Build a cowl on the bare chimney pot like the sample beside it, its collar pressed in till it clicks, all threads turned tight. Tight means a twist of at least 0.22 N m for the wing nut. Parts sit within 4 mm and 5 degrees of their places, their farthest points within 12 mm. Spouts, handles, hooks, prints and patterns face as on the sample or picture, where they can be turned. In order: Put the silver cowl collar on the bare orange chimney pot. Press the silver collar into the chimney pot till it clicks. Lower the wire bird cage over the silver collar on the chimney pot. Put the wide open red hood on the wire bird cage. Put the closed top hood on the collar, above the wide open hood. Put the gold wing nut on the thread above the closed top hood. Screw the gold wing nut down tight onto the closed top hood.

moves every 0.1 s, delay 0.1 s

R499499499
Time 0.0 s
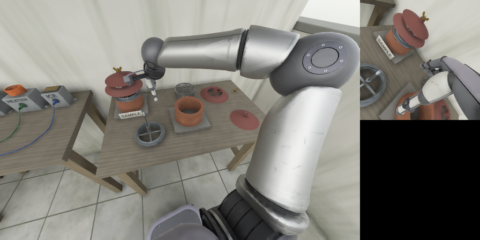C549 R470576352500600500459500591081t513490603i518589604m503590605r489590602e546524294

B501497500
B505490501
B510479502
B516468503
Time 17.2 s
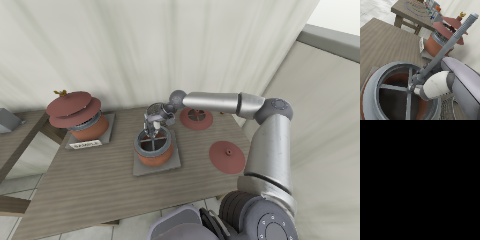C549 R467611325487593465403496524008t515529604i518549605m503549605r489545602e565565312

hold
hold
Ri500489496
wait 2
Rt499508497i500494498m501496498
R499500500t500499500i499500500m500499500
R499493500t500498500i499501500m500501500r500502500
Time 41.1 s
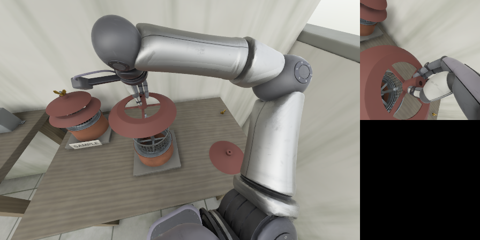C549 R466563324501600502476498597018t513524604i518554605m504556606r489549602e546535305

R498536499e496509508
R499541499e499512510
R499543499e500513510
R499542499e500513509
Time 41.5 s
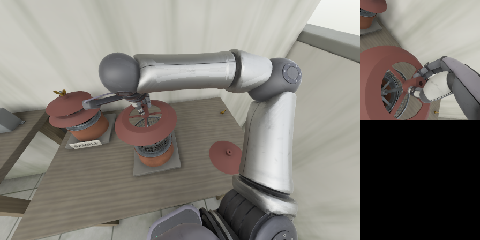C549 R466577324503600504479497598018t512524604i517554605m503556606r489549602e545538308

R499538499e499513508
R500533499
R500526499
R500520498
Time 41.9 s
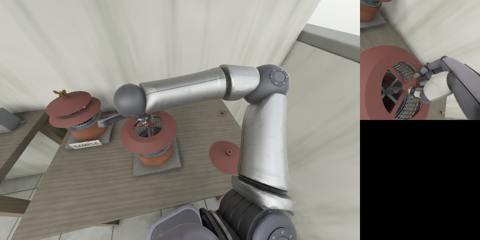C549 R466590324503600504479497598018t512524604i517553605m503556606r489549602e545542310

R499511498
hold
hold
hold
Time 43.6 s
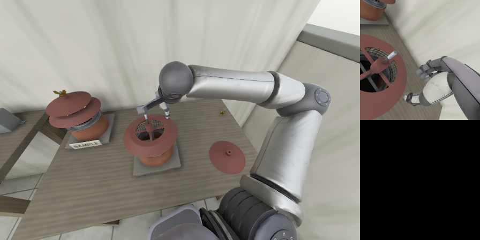C549 R490580330501600503453497588046t513510604i518568605m504569605r489569602e577556300

R564527499499477500500
R562531495499477500500
R560534492499477499500
R559537489499477499500
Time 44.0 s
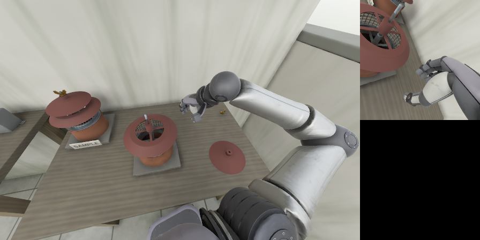C549 R512590330500600503431498572046t513510604i518568605m504569605r489569602e594575284

R557539487500477499500
R555541486499477500500
R554543485499477500500
R552545485499477499500
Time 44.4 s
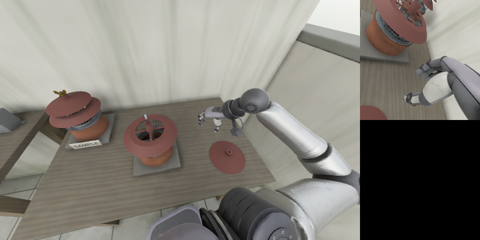C549 R531603326499600502414498551046t513510604i518568605m504569605r489569602e600592264

R551546484500477499500
R547545484500477499500
R543544485500479499500
R535539487499482499500
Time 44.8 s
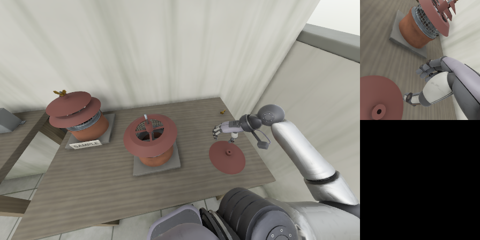C549 R549619320499600501404498527046t513510604i518568605m504569605r489569602e599599251

R526531490499486499500
R515519494500491499500
hold
hold
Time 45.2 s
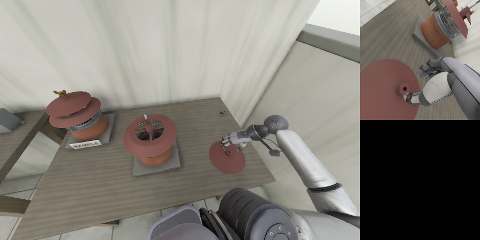C549 R558629317499600500401499511046t513510604i518568605m504569605r489569602e598600247

R500500500
hold
hold
R499506500t500505500i500495500m500495500r500495500
R499513501
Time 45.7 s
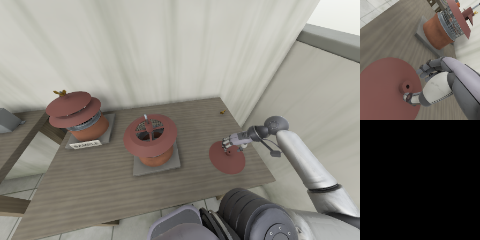C549 R558630317500600500401499511045t513511604i518568605m504568605r489568602e598600247

R499519501t500505500i500495500m500495500r500495500
R499520501t500504500i500495500m500495500r500495500
R499517500t500504500i500495500m500495500r500495500
R499513500t500504500i500495500m500495500r500495500
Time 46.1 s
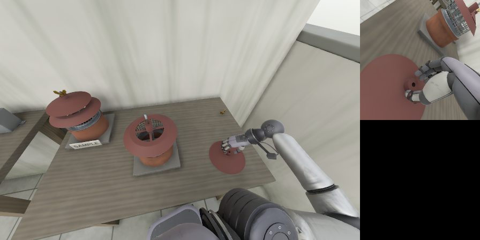C549 R558636317500600500401500511032t513517605i518561605m504561605r489561602e598601247

R499508499t500504500i500495500m500495500r500495500
R499504500t500504500i500495500m500495500r500495500
Rt500504500i500495500m500495500r500495500
Rt500504500i500495500m500501500r500495500
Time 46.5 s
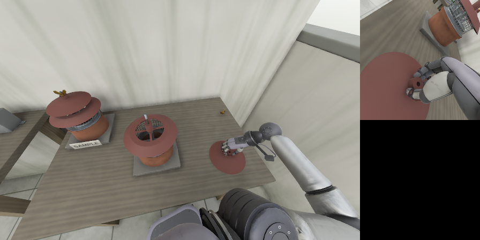C549 R558639317499600500401499511022t513521605i518555605m504556605r489555602e598601246

Rt500502500i500495500r500495500
Rt500510498i500495499m500496499r500496500
Rt501518494i500491496m500493498
Rt501513496i500493497m500495498
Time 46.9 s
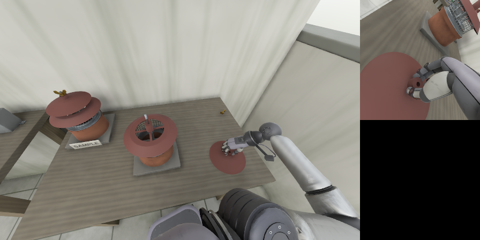C549 R558639317500600500401500511019t513523604i518553605m503556605r489550602e598601246

Rt501514495i499492497m500495498
Rt501516495i499490497m500494498
R499499501t501518494
Ri499489496m500493498r500499500
hold
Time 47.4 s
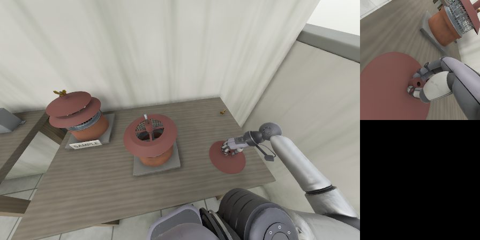C549 R558639318500600500401499511018t513524604i518553605m503556605r489550602e598601246

Rt501518494
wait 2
R496491500
R493481501499501499500
R483469502500503499500
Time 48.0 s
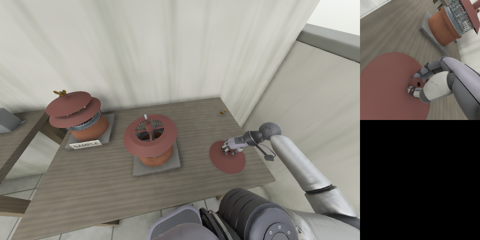C549 R557637318500600500401500511018t513524604i517553605m503556605r489549602e598600247

R473460503500506500500
R463453503500509500500t502521493i500487496m501492497e502494518
R458448503500511500500t502524491i500486495m501491497
R455446504500512500500t502526489i500484494m501490496
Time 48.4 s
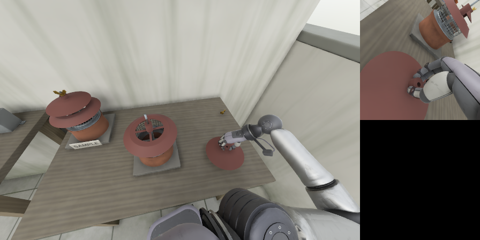C549 R548624319500600500402500518018t513524604i517553605m503556605r489549602e599598252

R454446504500512500500
R454446504500512500500t502525490
R454445504500512501500
R454445504500512501500
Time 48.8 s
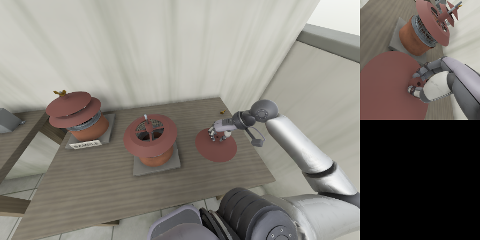C549 R533606320501600500405501532017t513525604i519552605m503556605r489549602e600590266

R454446504500512501500
R453447504500512500500
R453447504500512500500
R452447504500512500500
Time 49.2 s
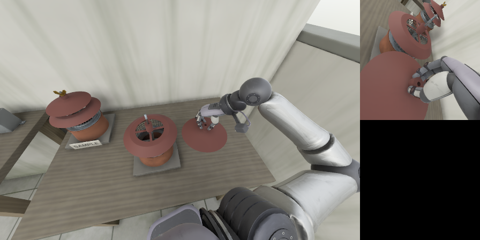C549 R518587321501600500411501545017t513525604i519552605m503556605r489549602e595576282

R451448503500511501500
R448451503500511501500
R446455503500511500500
R440465503500509500500
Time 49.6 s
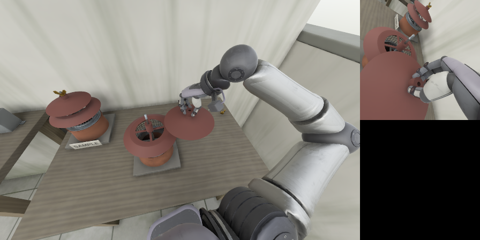C549 R501570323500600499418501557017t513525604i519552605m503556605r489549602e583558295

R436476502501506500500
R434488501
R437496500t504525490m501489496e452474518
R446501500
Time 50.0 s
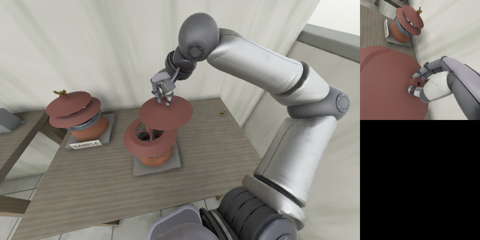C549 R480562324501600500422501562017t513525604i519552605m503556605r489549602e566543302

R458503500
R474502499
hold
hold
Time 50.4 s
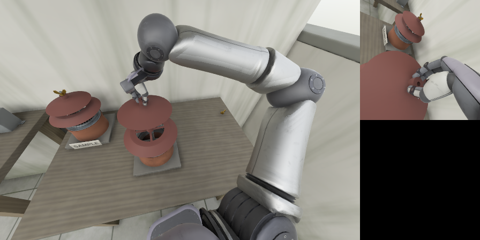C549 R467563324501600500422501562017t514524604i519552605m504556605r489549602e557540305

hold
hold
R499499499
hold
R499499498
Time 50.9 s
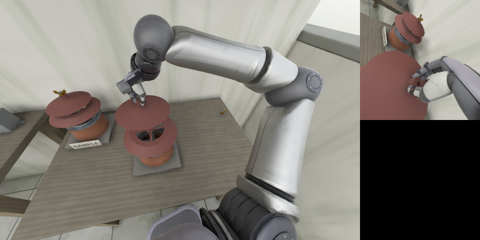C549 R466563324500600500422500562017t514524604i519552605m504556605r489549602e557540305

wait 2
R500505498502500500500
R500511497503500499500
R500519497504500499500
R499524498505500499500
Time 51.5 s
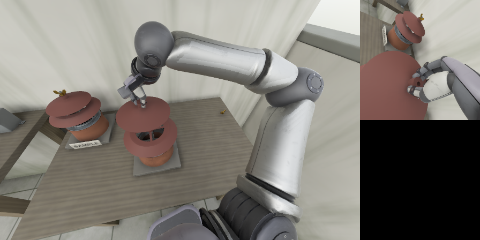C549 R466567323501600503422499562017t514524604i519552605m504556605r489549602e558541305

R499529498
R499531499e504512506
R500530499
R500527499
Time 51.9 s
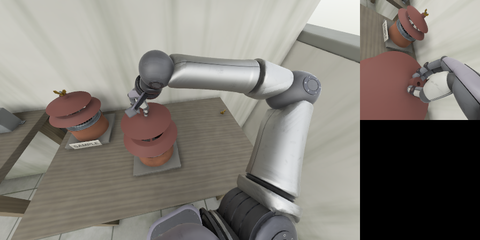C549 R466577323501600506422497562017t514524604i519552605m504556605r489549602e559544307

R499521499
R499516498
R499509498
hold
